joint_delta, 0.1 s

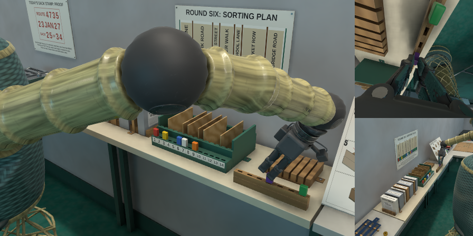R joints 122 43 37 83 -30 -74 -109, 785 -321 84, -26 43 -87, -86 -51 1, 11. Torso joints 509. Base. Camera 294 -976 585, 30 87 -40, 94 -33 -3

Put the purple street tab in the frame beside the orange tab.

R507500500501501494503489 B500500500
